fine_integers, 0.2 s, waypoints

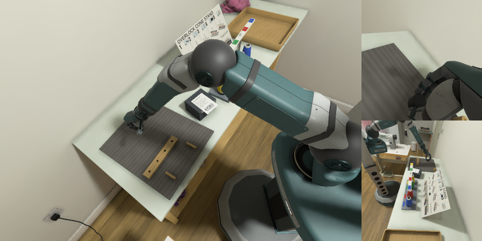R 653 -297 883, 0 0 -100, 89 -46 0, 24, tips 15 26 124, 22 65 125, 4 66 125. Base. Camera 380 178 1636, 7 -55 -83, -99 4 -11
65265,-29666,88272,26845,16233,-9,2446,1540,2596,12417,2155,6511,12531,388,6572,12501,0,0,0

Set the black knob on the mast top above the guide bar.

59100,-33407,94272,27759,14782,-74,1000,1546,3067,12277,2132,6167,12452,398,6349,12416,13,-1,4
